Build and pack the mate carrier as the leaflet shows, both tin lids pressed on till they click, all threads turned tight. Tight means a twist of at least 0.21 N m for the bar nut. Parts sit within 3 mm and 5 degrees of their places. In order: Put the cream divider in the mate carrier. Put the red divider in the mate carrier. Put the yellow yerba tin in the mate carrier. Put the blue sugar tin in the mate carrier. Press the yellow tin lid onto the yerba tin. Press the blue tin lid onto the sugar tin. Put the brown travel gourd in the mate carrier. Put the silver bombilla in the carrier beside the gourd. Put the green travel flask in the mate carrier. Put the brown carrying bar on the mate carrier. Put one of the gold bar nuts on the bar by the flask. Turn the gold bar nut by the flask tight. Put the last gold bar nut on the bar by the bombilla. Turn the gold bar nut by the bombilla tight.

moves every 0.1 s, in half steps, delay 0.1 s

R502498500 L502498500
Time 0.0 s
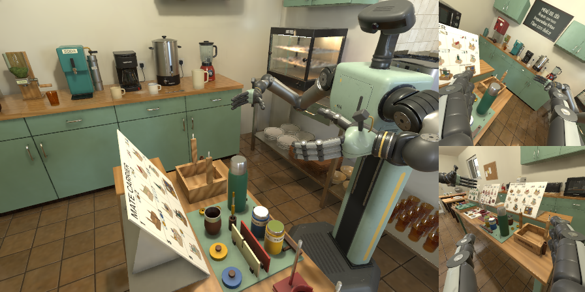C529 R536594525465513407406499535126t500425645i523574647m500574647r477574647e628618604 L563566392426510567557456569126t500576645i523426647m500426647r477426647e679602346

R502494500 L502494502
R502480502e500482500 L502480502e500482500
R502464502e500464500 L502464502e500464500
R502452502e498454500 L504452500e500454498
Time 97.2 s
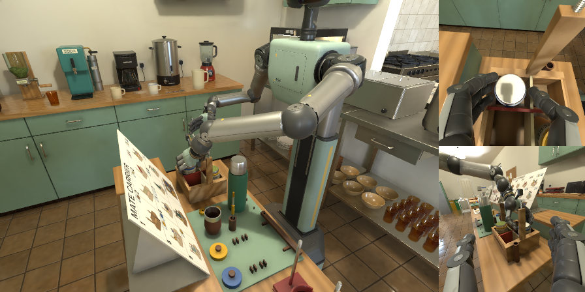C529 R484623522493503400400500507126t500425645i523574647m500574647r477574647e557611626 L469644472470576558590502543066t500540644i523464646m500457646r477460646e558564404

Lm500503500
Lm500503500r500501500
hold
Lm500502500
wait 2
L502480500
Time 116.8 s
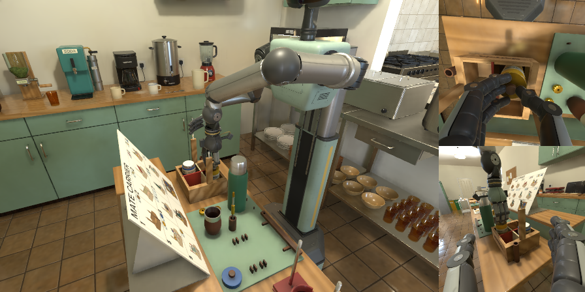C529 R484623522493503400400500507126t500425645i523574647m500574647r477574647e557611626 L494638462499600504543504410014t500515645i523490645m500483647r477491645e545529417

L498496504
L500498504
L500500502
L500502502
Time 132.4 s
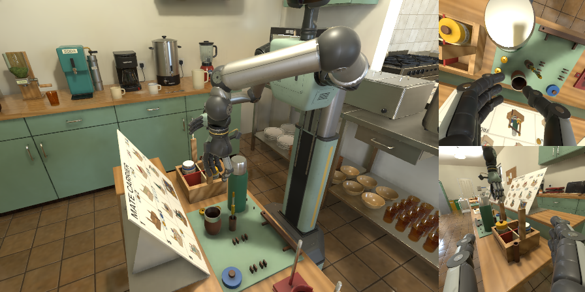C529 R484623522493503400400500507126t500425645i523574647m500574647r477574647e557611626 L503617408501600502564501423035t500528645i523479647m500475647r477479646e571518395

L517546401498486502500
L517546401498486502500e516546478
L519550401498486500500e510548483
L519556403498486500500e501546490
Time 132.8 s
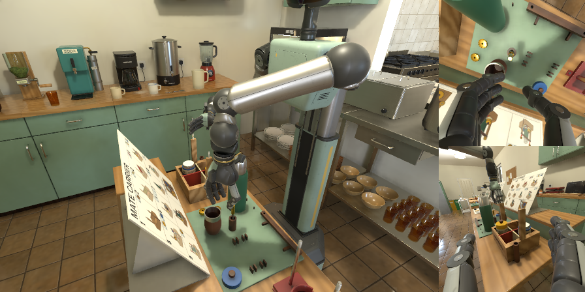C529 R484623522493503400400500507126t500425645i523574647m500574647r477574647e557611626 L505626389500600502571501429035t500528645i523479647m500475647r477479646e574524391

L516558408498486500500e497554492
L516564412496486500500e493560495
L515566416496486500500
L513564422498488502500
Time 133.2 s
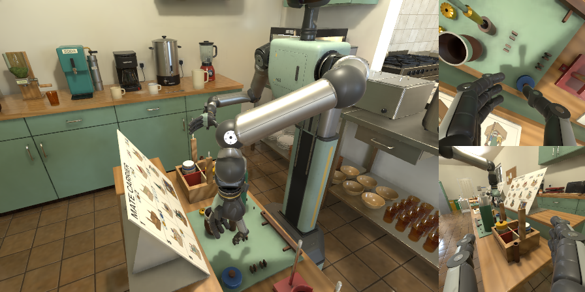C529 R484623522493503400400500507126t500425645i523574647m500574647r477574647e557611626 L509642367501600500579500438035t500528645i523479647m500475647r477479646e573538390

L511556434498490502500e477560513
L511540454498492500500
L507524473498494500500
L503508490
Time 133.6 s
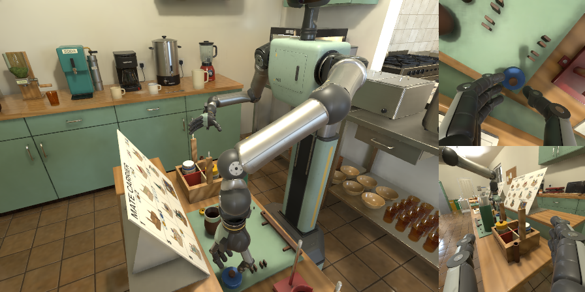C529 R484623522493503400400500507126t500425645i523574647m500574647r477574647e557611626 L511652356500600500582500443035t500528645i523479647m500475647r477479646e569548392

hold
hold
hold
hold
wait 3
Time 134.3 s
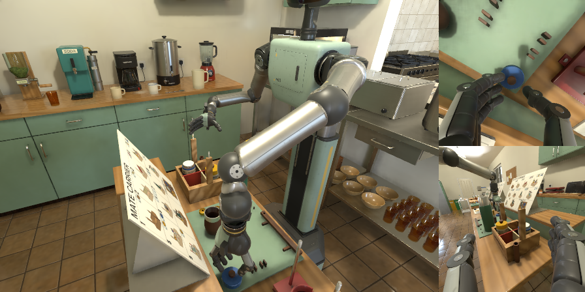C529 R484623522493503400400500507126t500425645i523574647m500574647r477574647e557611626 L511652355500600500582500443035t500528645i523479647m500475647r477479646e569548392

L502498504
hold
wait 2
L500508502t500498500i500497500m500501500r500497500
L500518502502502500500
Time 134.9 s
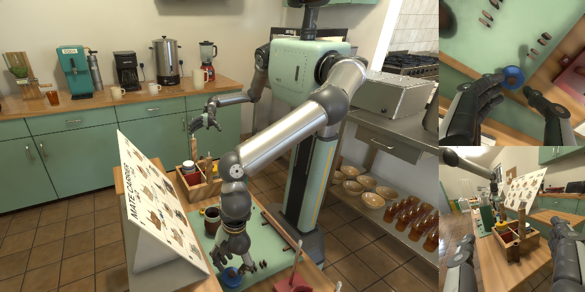C529 R484623522493503400400500507126t500425645i523574647m500574647r477574647e557611626 L511653356500600500583500443034t500528645i523479647m500475647r477478646e569549392

L500528502
L502530502
L502526502
L502520502
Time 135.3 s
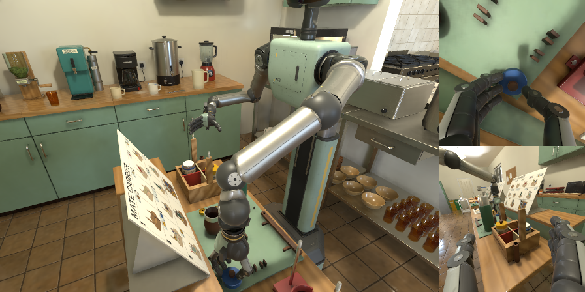C529 R484623522493503400400500507126t500425645i523574647m500574647r477574647e557611626 L511658356500600501582500443032t500526645i523476647m500476647r477476647e567552394

hold
L504502502
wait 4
Lt500497500i500502500m500502500r500502500
Lt500494500i500505500m500506500r500505500
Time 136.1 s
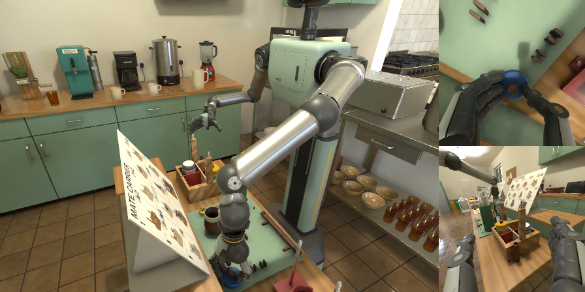C529 R484623522493503400400500507126t500425645i523574647m500574647r477574647e557611626 L511660356500600500582500443031t500525645i523477647m500477647r477476647e566554395

hold
Lt500494500i500505500m500506500r500505500
Lt500494500i500505500m500506500r500505500
Lt500494500i500505500m500506500r500505500
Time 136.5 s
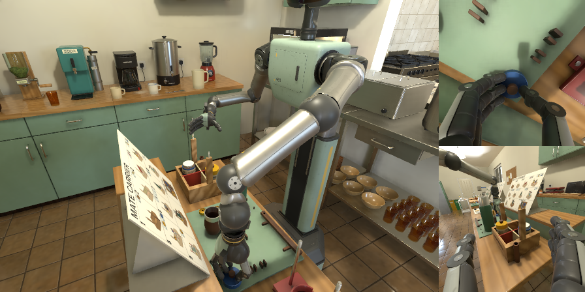C529 R484623522493503400400500507126t500425645i523574647m500574647r477574647e557611626 L511660356500600500582500443019t500520646i523482647m500484647r477482647e566554395

Lt500494499i500505500m500506499r500505500
Lt500498499i500505500m500501499r500505500
Li500505500r500505500
Lt500487495i500504498m500508497r500504498
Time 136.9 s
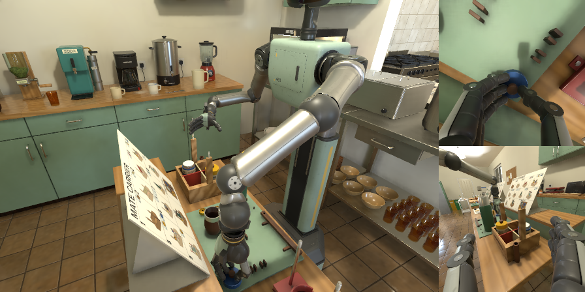C529 R484623522493503400400500507126t500425645i523574647m500574647r477574647e557611626 L511660356500600500582500443017t500519645i523488647m500484647r477488647e566554395

Lt500477490i500508496m500514495r500508496
Lt500472485i500511494m500518493r500510494
Lt500475487i500508496r500508496
Lt500479490m500522492r500504499
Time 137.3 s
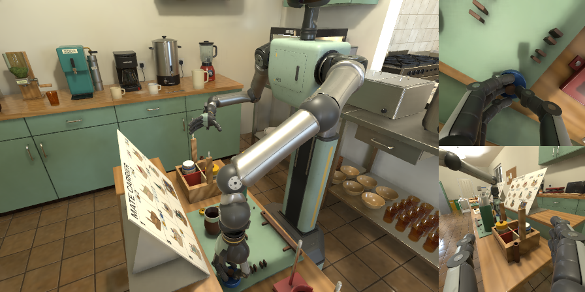C529 R484623522493503400400500507126t500425645i523574647m500574647r477574647e557611626 L511660356500600500582500443012t500511643i523498641m500481648r477498641e566554395

Lt500482491i500501500m500524491
Lt500484492i500499501m500523492r500499501
Lm500522492
L502500502t500486494i500498501m500520493r500498501
L500484504m500522493
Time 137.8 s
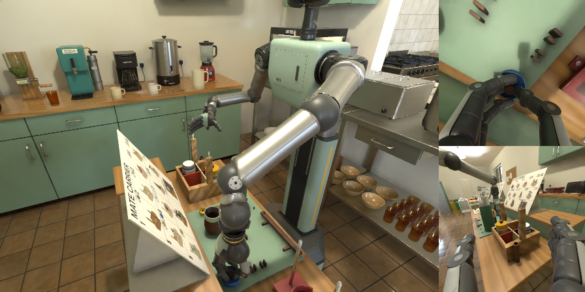C529 R484623522493503400400500507126t500425645i523574647m500574647r477574647e557611626 L511660356500600501582500443012t500511643i523499642m500481648r477498642e566554395

L499464510t500487494m500522492
L492442533m500524491
L482428558500504500500t500488495
L476426575i500499501m500523491
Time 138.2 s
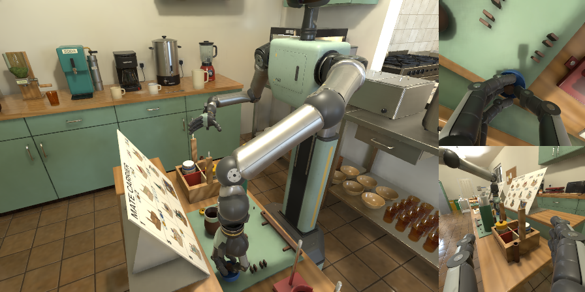C529 R484623522493503400400500507126t500425645i523574647m500574647r477574647e557611626 L509651360500600500582500442013t500511643i523497642m500481648r477497643e570546391

L471430584500504500500t500489495e500452500
L470434588500506500500m500522492r500499501
L468436590500506498500t500490496i500499501m500521492r500498501
L468444590502504498500
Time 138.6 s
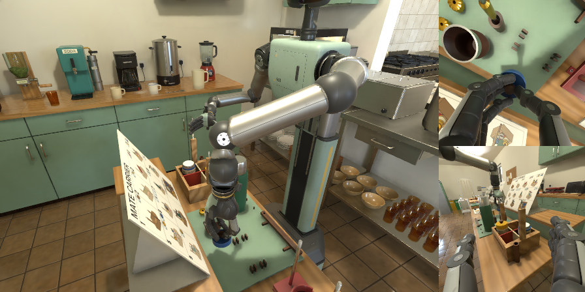C529 R484623522493503400400500507126t500425645i523574647m500574647r477574647e557611626 L502637378500600500579500439013t500512644i523496643m500481648r477496643e570537392

L466446594502506500500t500491496m500520492
L467450596t500491496i500499500e467464528
L467454596500504500500t500492497m500519493r500499501e462460534
L467456598500506500500e458464539
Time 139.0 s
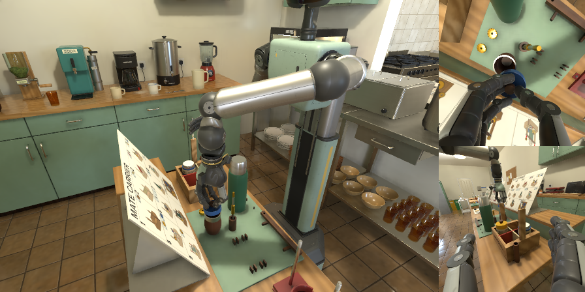C529 R484623522493503400400500507126t500425645i523574647m500574647r477574647e557611626 L495626398500600500577500437013t500513644i523495644m500482648r477495644e564529397

L465456601502506500500m500519493r500499500e455460547
L467458596502504500500e455466549
L467458596500504500500e455474551
L467456598500506500500e455464561
